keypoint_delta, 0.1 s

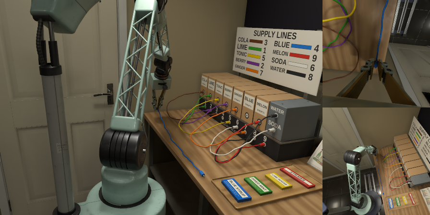R -16 540 1638, -10 94 33, -96 0 -29, 15. Base. Camera 638, 1 32 95, 100 -2 0

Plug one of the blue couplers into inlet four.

R526460514494500494521500506 B500500500
